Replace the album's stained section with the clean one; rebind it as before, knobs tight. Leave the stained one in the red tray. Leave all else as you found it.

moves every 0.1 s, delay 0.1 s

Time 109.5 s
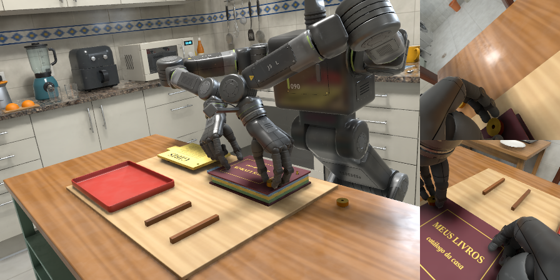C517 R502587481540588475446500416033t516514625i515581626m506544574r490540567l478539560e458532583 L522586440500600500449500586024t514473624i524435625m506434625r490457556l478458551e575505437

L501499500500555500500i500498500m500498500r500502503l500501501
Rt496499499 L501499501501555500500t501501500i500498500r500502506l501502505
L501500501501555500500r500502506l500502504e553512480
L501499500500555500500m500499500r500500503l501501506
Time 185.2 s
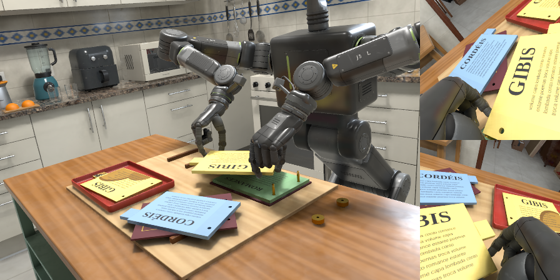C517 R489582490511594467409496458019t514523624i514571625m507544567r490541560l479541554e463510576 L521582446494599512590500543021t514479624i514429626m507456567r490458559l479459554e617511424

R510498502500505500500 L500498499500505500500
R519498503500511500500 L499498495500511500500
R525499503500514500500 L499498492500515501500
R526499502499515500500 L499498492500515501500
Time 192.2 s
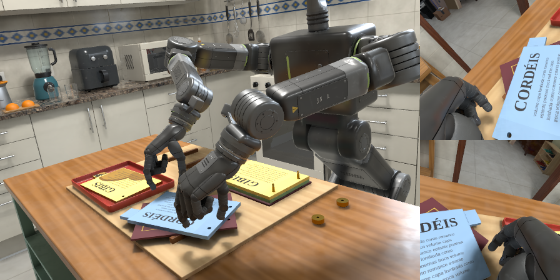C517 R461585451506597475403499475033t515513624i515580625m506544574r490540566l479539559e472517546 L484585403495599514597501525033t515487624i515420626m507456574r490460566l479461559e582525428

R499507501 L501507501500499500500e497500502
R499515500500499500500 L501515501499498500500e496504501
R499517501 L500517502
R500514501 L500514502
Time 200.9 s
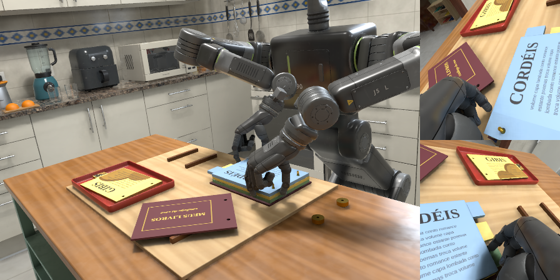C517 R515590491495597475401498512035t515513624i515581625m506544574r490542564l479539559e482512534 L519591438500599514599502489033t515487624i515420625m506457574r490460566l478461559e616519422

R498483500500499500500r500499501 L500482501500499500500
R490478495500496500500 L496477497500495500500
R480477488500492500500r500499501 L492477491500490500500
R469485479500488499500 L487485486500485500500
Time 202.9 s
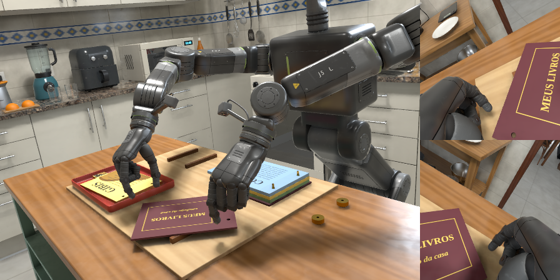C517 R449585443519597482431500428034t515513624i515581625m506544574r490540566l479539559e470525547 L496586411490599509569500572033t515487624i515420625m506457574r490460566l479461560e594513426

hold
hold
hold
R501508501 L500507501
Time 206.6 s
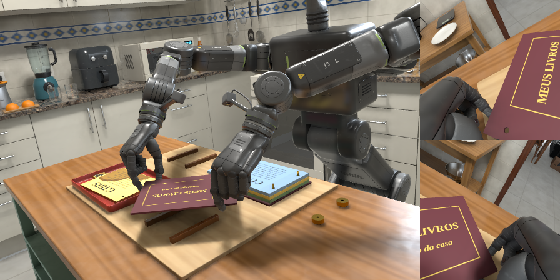C517 R455581449515597480424498435021t514522624i514572626m506544568r490541561l479540555e468517553 L499581413490599509575502566021t513479624i514430626m506457569r490459561l479460555e599512425

R541499535500516499500 L516498514501516500500
R542499534500516500500 L515498514500517500500
R542499533500515500500 L514499515500517500500
R543499533500516499500e502494502 L513499516500517500500e515502498
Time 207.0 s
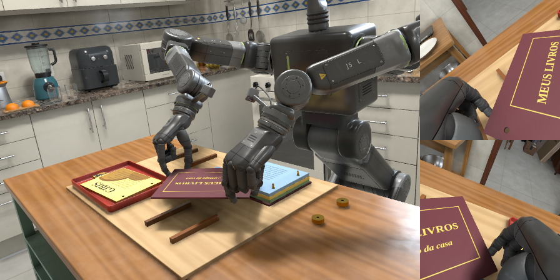C517 R472581464510597476411498454021t513522624i514572626m506544568r490541561l479540555e468509559 L506581418493599511589501546021t513479624i514430626m506457569r490459561l479460555e608514423

R543499532500516499500e505489496 L513498518500516501500
R543499531500516500500e508488489 L513498518501516500500
R544499530500516500500e511489483 L513499519501517500500
R544498529500516500500e512493479 L512498520500517500500
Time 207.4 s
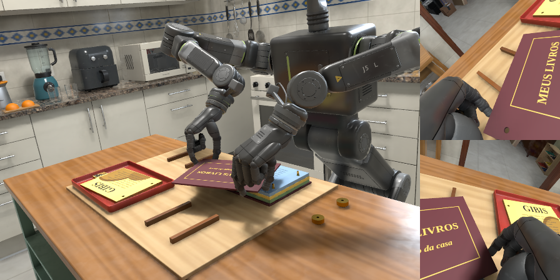C517 R489581477504596474403498477021t513522624i514572626m506544568r490541561l479540555e471505556 L511581424495599513597502524021t513479624i514430626m506457569r490459561l479460555e614515423

R544499528501516500500t503505500e514497474 L512499522500517500500
R543499527500516500500e516496472 L512499522501516500500
R543499526500516499500 L511499522501516500500
R540499523500514500500 L511499522500515500500
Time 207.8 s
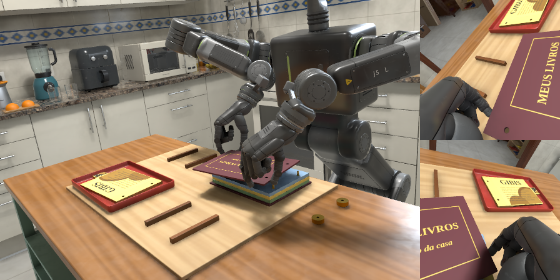C517 R507581488499596474400498500021t514522625i514572626m506544568r490541561l479540555e477504545 L516581432498599513600502501021t513479624i514430626m506457569r490459561l479460555e618518422

R529502517500510500500 L508502517500511500500
R516505509500506500500 L504506511500506499500
R506507503 L501507507501503499500
R501507501 L500507505
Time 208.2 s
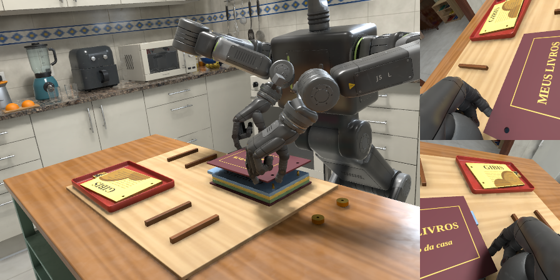C517 R515583493496597475400498510021t514522625i514572626m506544568r490541561l479540555e482506537 L518583436500599513600502491021t513479624i514430626m506457569r490459561l479460555e618520422

R500505500 L501506503
R500504500 L501505503
R500502500 L501503503
hold
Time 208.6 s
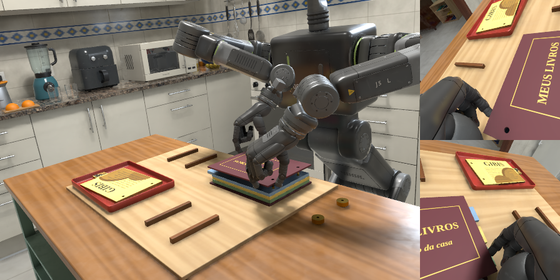C517 R515586493496597475400498510021t514522625i514572626m506544568r490541561l479540555e482507537 L519585436500599514600502490021t513479624i514430626m506457569r490459561l479460555e618521422

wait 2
R500500500 L500500504
R500500501 L500501504
R499501501 L500502504
R499502500 L500503504
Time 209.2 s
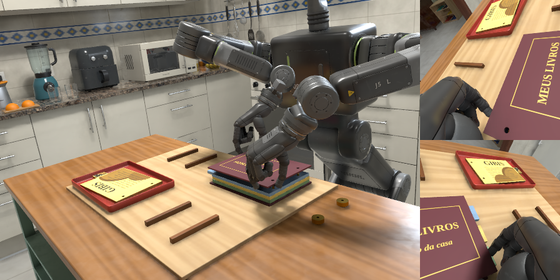C517 R515586493496597475400498510021t514522625i514572626m506544568r490541561l479540555e482507537 L518586437500599514600502490021t513479624i514430626m506457569r490459561l479460555e618521422

R500503500 L500504503
R500503500 L501505503
R500502500 L501503503
hold
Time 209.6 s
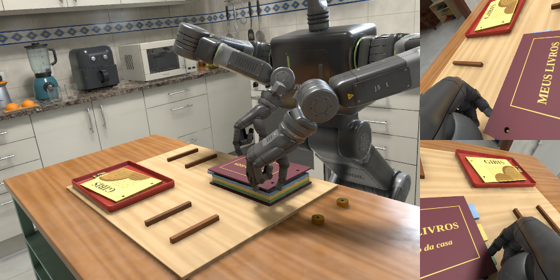C517 R515588494496597475400498510021t514522625i514572626m506544568r490541561l479540555e482508536 L518588437500599514600502490021t513479624i514430626m506457569r490459561l479460555e618522421

hold
hold
R499502500 L500502502
R499505501 L500505501
L500504501
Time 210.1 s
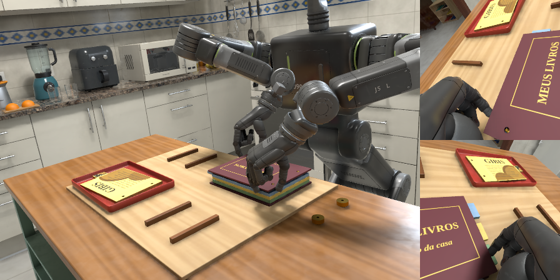C517 R515589494496597475400498510021t514522625i514572626m506544568r490541561l479540555e482509536 L518589437500599514600502490021t513479624i514430626m506457569r490459561l479460555e618523421

R500501501
hold
R500499501
Rt501504499i501495499 Lt502496500i500504499
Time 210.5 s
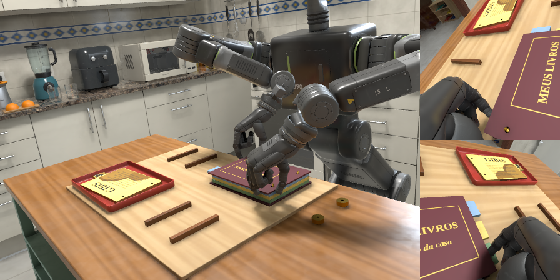C517 R515590494496597475400498510021t514522625i514572625m506544568r490541561l479540555e482510536 L518589436500599514600502490021t514479624i514430626m506457569r490459561l479460555e617523421

Rt500501500i500498500 Lt501499500i500501500
Rt500499500i500501500 Lt500501500i500499500
Rt500499500i500502500 Lt500501500i500498500
Rt500498500i500502500 Lt500502500i500498500
Rt500498500i500502500 Lt500502500i500498500
Rt501494500i500505500m500500501r500500501l500500501 Lt501506500i501494500m500500501r500500501l500500501
Rt501493500i501506500m500500503r500500502l500500502 Lt501508500i500492500m500500502r500500502l500500502
Rt501495500m500500504 Lt501505500m500500504
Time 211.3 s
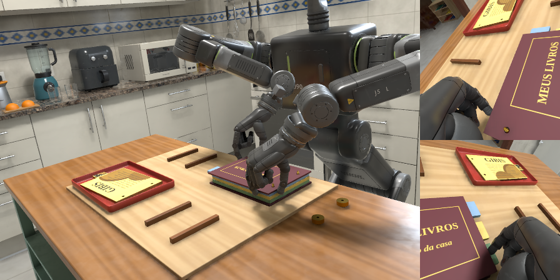C517 R515589494496597474400498510029t514517625i514577626m506544569r490541561l478540556e482510536 L518589437500599514600501490029t514484624i515424626m506457569r490459562l478460556e617523421

Rm500500504r500500502l500500502 Lt501501500m500500504r500500502l500500502
Rm500500503r500500502 Lr500500502
Rr500500502 Li500500499m500500502r500500502
R500497501r500500502l500499501 Ll500500501
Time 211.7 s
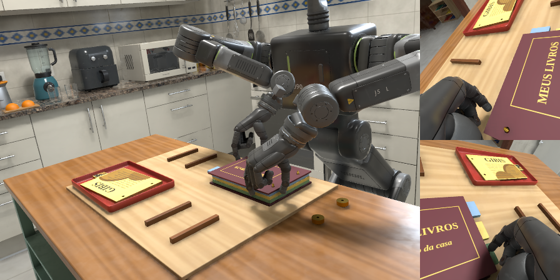C517 R515589494496597474400498510034t515513625i515580626m506543574r490541564l478540558e482510536 L518589437500599514600501490034t515487624i514419626m506457574r490459565l478460558e617523421

R500490501 L500497501r500501501
R500483501r500499501 L500494501
R498481500499494499500l501500501 L501489501l501501501e501492501
R496485497498488498500 L501487501e502492501
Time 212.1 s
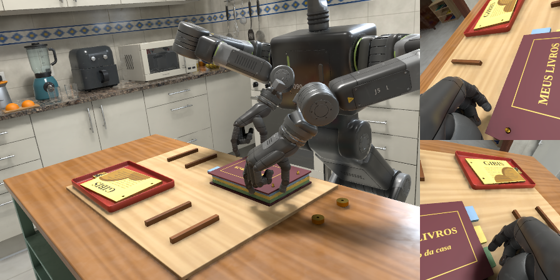C517 R515584493497597474400499507034t515513625i515580626m506544574r490540566l478539559e481506538 L519588436500599514600501490034t515487624i515420625m506457574r490460566l478460559e618522422

R493491495497484498500 L503489499
R493497494496483498500 L507492495
R493499494496482498500 L511491490
R493500494496482499500 L513490488
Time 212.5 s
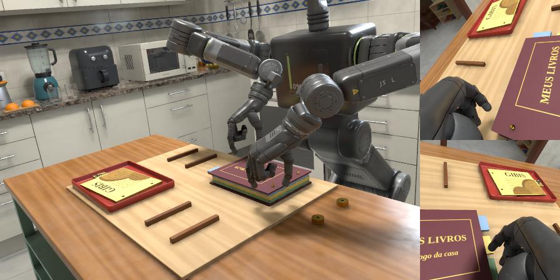C517 R512582490507595470402502482034t515513625i515580626m506544574r490540566l479539560e474505548 L521584434500599514600502490034t515487624i515420625m506457574r490460566l479461559e621521422

R493500494496482499500 L512492489
R493500494496481498500 L509494492
R492499494496481498500 L504496497
R492500494497482498500
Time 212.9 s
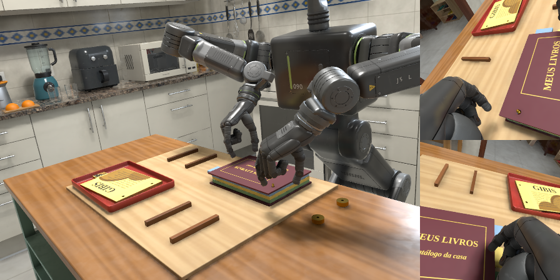C517 R510582487517593468409502459034t515513625i515580626m506544574r490540566l479539560e470506557 L525582430500599514600502490034t515487624i515420625m506457574r490460566l479461559e625521422

R493500493497482498500
R493500493496482498500e491505526
R493499494496482497500e494504524
R493499494496482497500e495503522
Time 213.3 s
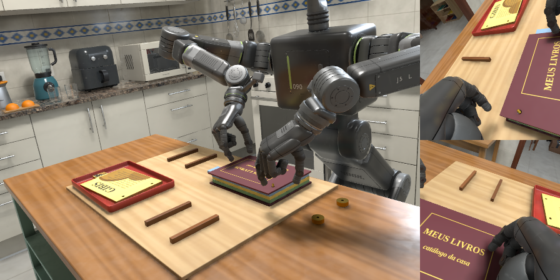C517 R507583484529591471426502433034t515513625i515580626m506544574r490540566l479539560e465509571 L525581430500599514600501490034t515487624i515420625m506457574r490460566l479461559e625521422

R493500493496482498500
R493501493496483498500
R495504495497487499500
R497509498498492499500
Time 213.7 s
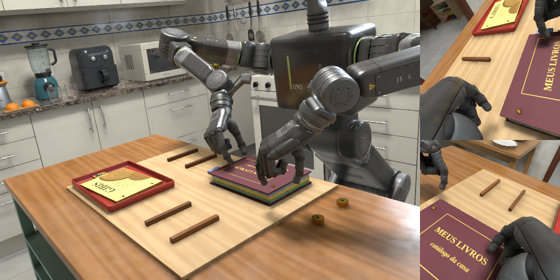C517 R505583481538589474442501418034t515513625i515580626m506544574r490540566l479539560e464509576 L525581430500599514600501490034t515487624i515420625m506457574r490460566l479461559e625522422

R499511500
R500509501
R501504501
R501504501
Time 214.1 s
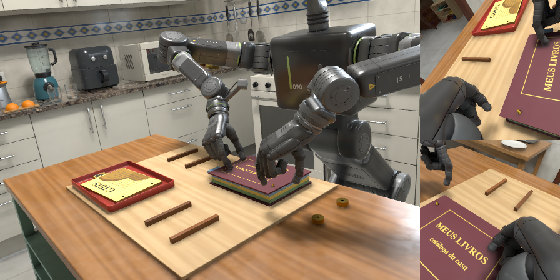C517 R504587480540588475446500416034t516513625i515581626m506544574r490540566l479539560e463512576 L525581430500599514600501490034t515487624i515420625m506457574r490460566l479461559e625522422

Rt499501500i500499500
hold
Ri499499500
Rt498502500 Lt500503500i501496501m500500504
Lt500510501i504488502m499496522
Ri499500499 Lt500519501i505482501m499473543
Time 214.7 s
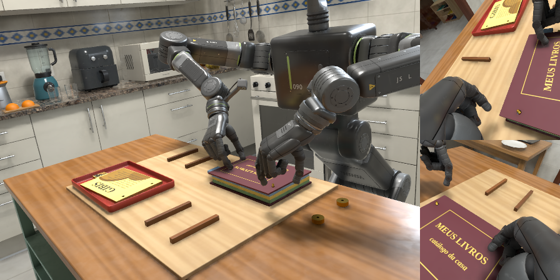C517 R504587480540588475446500416034t516512625i515580626m506544574r490540566l479539560e463512576 L525581430500599514600501490036t515488624i515417626m506457577r490460566l479461559e625522422

Rt498503499 Lt500521499i506484499m500448544
Lt500515497i506487497m501445526
Lt500507498m501463507
Li502494498m501483500
